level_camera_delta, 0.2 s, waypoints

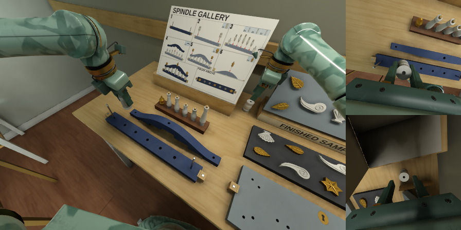R 351 348 411, -6 100 4, 55 0 83, 48. L -165 297 318, 11 98 14, 83 -1 -56, 30. Base. Head 13 50. Camera 450, 0 76 64, 100 0 0

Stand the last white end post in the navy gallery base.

R501500500501500500500 L453496522500500501470 B500500500
